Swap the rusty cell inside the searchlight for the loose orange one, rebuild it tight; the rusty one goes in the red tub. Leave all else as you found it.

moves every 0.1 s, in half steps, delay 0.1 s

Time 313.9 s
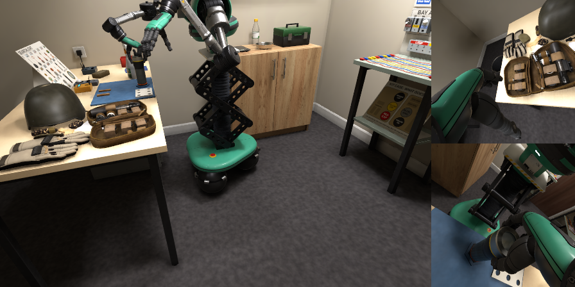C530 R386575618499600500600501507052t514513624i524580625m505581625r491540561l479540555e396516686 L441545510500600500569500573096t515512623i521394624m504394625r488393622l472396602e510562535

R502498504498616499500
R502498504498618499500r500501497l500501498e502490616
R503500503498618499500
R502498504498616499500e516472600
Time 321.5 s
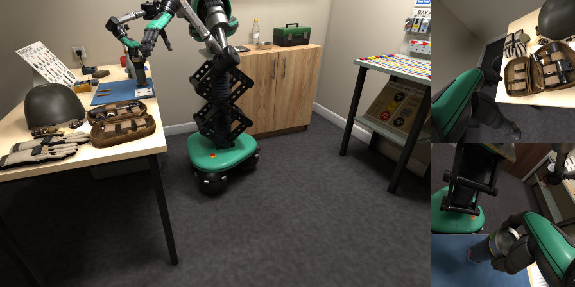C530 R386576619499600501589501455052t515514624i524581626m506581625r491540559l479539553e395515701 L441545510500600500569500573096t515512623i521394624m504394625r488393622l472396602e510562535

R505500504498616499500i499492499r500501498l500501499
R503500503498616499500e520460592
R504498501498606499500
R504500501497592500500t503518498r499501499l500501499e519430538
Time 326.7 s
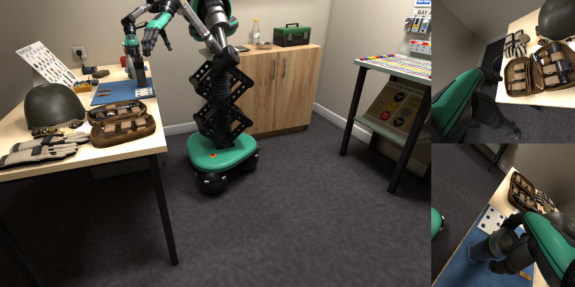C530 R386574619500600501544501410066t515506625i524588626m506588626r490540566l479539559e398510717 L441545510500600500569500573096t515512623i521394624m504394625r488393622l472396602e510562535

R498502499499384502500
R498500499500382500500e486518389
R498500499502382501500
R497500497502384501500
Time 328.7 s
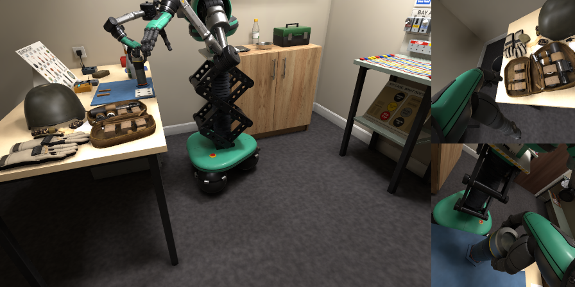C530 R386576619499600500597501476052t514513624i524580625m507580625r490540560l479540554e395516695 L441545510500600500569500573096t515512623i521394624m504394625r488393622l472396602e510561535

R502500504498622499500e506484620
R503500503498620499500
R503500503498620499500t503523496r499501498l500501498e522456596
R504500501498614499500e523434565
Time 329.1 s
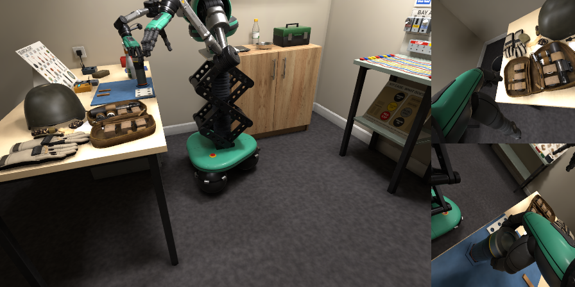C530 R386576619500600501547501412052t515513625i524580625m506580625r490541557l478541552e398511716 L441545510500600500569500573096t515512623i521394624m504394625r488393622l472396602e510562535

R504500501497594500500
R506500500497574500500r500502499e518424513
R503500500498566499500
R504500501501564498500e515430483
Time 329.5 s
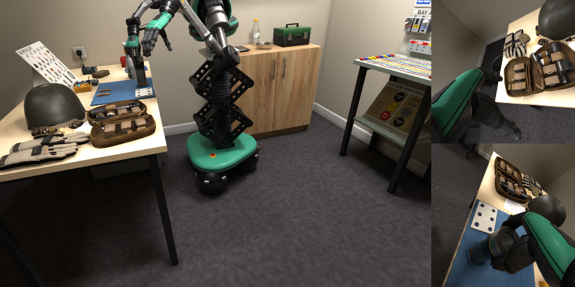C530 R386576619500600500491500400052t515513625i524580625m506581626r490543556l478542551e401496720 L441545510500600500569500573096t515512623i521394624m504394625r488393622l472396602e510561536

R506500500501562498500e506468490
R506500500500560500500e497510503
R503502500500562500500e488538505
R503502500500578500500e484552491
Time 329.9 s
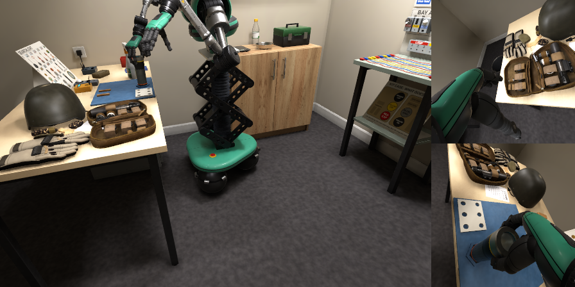C530 R387576618500600500451500413052t515513625i524580625m506581626r490543556l478542551e401495719 L441545510500600500569500573096t515512623i521394624m504394625r488393622l472396602e510562535

R503502497501600498500
R504502495500616500500e479516418
R502502494502622501500
R502502494503622500500e486510386
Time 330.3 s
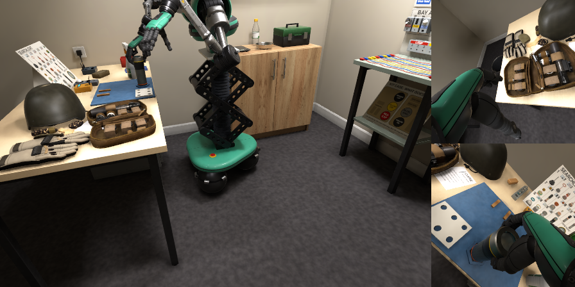C530 R386576618500600499405500470052t515513625i524580625m506581626r490543556l478542551e397500707 L441545510501600500569500573096t515512623i521394624m504394625r488393622l472396602e510561536

R501502496501620498500e495506384
R503502497501586498500
R505500497502542501500
Rt508522497m499486497
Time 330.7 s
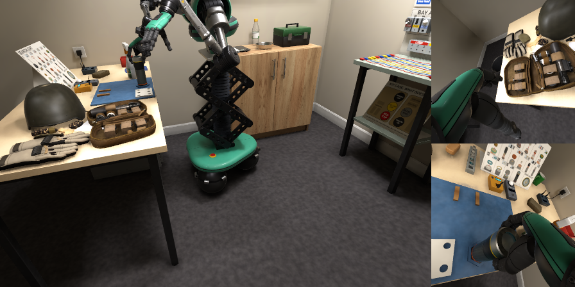C530 R386576617500600500404500527051t510513624i525579625m507581626r490544557l478542551e397502691 L441545510500600500569500573096t515512623i521394624m504394625r488393622l472396602e510562535

R504502501t511522497i497490499
hold
R503502500501506498500
R503502500501518498500t511522497
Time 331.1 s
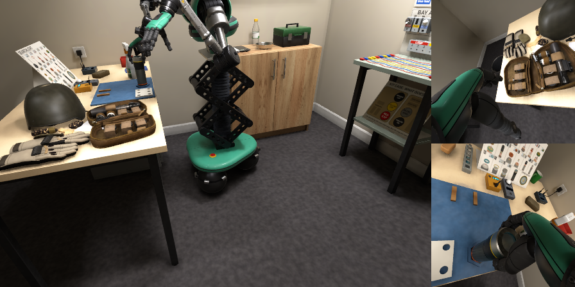C530 R386576617500600500404500528052t511513624i524579625m507581626r490544556l478542551e397502691 L441545510500600500569500573096t515512623i521394624m504394625r488393622l472396602e510562535

R503502500500524500500e503500479
R504502501500518500500
Rt512523496
hold
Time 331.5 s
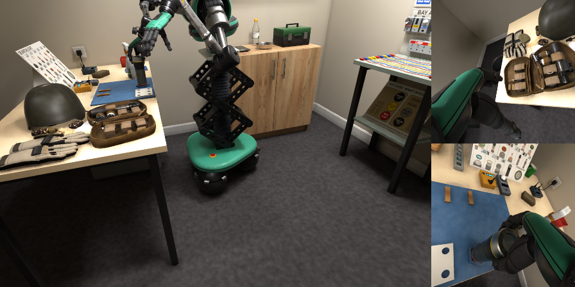C530 R386576617500600500407500537051t512513624i524578626m507581626r490544556l478542551e397501688 L441545510500600500569500573096t515512623i521394624m504394625r488393622l472396602e510561535

hold
R504502501500492500500
R506502502500480500500
R504502501500484500500
R504502501501494498500
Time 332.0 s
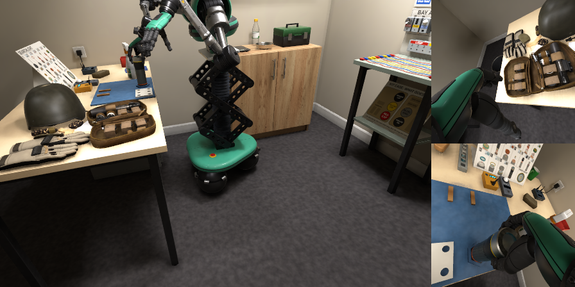C530 R386576617499600500404500528051t516514624i524579626m507581626r490543556l478542551e397501691 L441545510500600500569500573096t515512623i521394624m504394625r488393622l472396602e510562535

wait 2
Rt506521496i498489498
Rt503511499i499494499m499493499
Rt500501500i500500501m500499500
Rt500499500i500501500m500501500
Rt501498500i500501500m500501500
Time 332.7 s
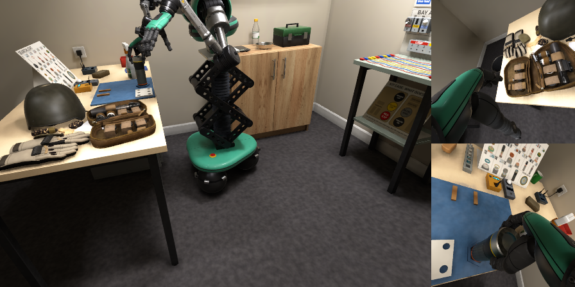C530 R386576617500600500404500527056t517512624i524582626m507584626r490544556l478542551e397501691 L441545510500600500569500573096t515512623i521394624m504394625r488393622l472396602e510561535

Rt501498500i500501500m500501500
Rt500497500i500502500m500502500
Rt499492500i499508500m500508500r500498503l500499503
Rt499492500i499510499m500509499r500499505
Rt499495500i500505500m500504499r500499507l501498506
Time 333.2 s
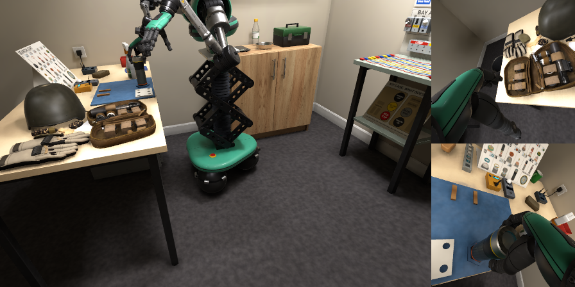C530 R387576617500600500404500527070t516505625i524590626m507591626r490542559l478541553e397501691 L441545510500600500569500573096t515512623i521394624m504394625r488393622l472396602e510561535

Rt499498500i500501500r500499506l500499504
Ri500499500m500498500r500499506l500500503
Rr500499507l500500502
Rr500499507
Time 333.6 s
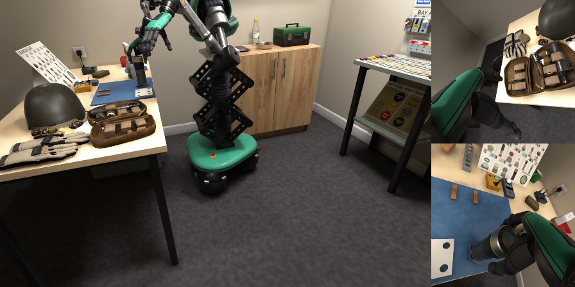C530 R387576618500600500404500527072t515503625i524590625m507591625r490540566l478540558e397501690 L441545510500600500569500573096t515512623i521394624m504394625r488393622l472396602e510561535

hold
Rl501500501
R497496500t500497500i500503500m500503500r499501501
R497470500t500491500i500509500m500509500r499501500
R497440500497498500500r500501499
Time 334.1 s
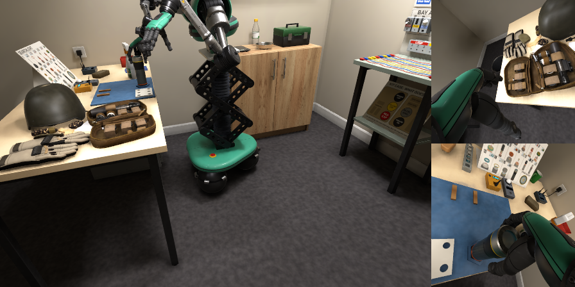C530 R387575617500600501404500527076t515501625i524593625m507592625r490540570l479539559e397500691 L441545510500600500569500573096t515512623i521394624m504394625r488393622l472396602e510562535

R500416500499484502500r500501497
R502406504500468500500r500500498e513450546
R502402515500444500500r500500498
R503408532500426500500r500500498
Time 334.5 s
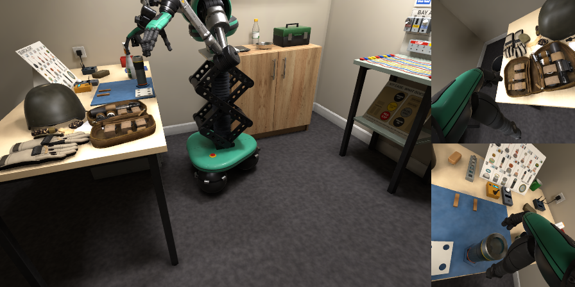C530 R386558618500600500401500513090t515494625i524600625m507599625r490540568l479539559e399491700 L441545510500600500569500573096t515512623i521394624m504394625r488393622l472396602e510561536

R507434565500416500500r500500498
R508456587500414500500
R509472596500414500500
R508480585500418500500e567542642
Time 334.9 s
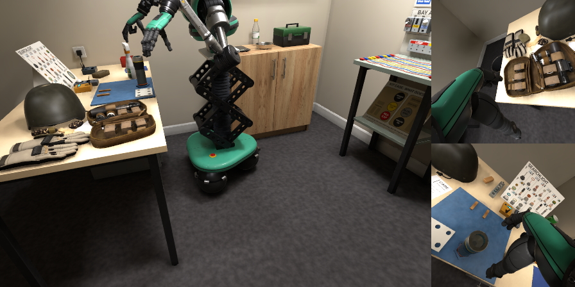C530 R388546631500600500410500457090t515494625i524600625m507599625r490540566l479539559e407494732 L441545510500600500569500573096t515512623i521394624m504394625r488393622l472396602e510561536

R505490552500446500500e548530588
R501496520e522510535
R500500500
hold
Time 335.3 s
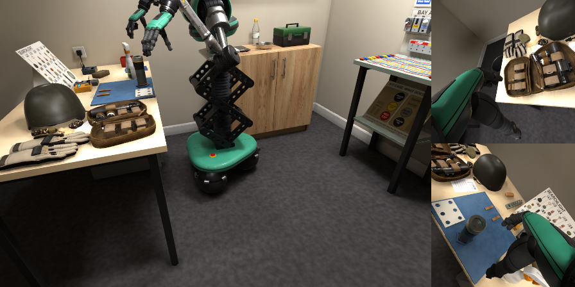C530 R389544640499600500428500431090t515494625i524600625m507599625r490540566l479539559e414498743 L441545510500600500569500573096t515512623i521394624m504394625r488393622l472396602e510562535

hold
hold
hold
hold
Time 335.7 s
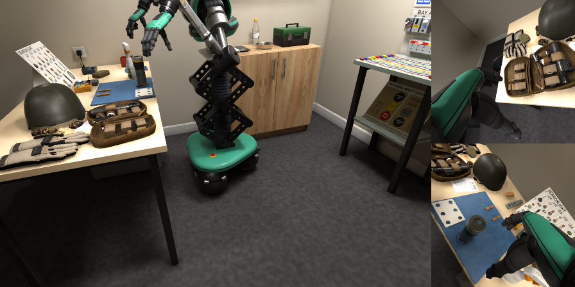C530 R389544640500600500427500431090t515494625i524600625m507599625r490540566l479539559e413498742 L441545510500600500569500573096t515512623i521394624m504394625r488393622l472396602e510562535

hold
hold
hold
hold
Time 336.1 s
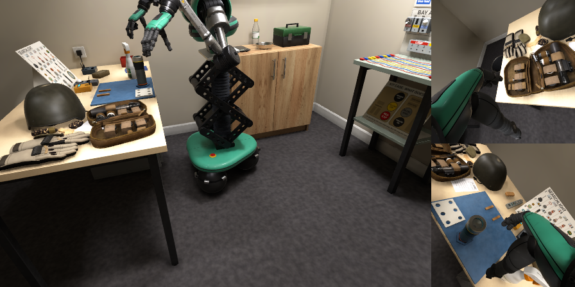C530 R389544640500600500427500431090t515494625i524600625m507599625r490540566l479539559e413498742 L441545510500600500569500573096t515512623i521394624m504394625r488393622l472396602e510562535

hold
hold
hold
hold
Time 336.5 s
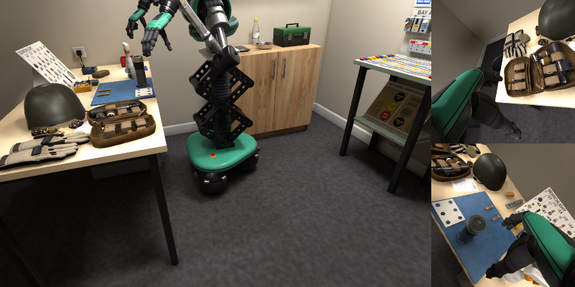C530 R389544640500600500427500431090t515494625i524600625m507599625r490540566l479539559e413498742 L441545510500600500569500573096t515512623i521394624m504394625r488393622l472396602e510562535

done
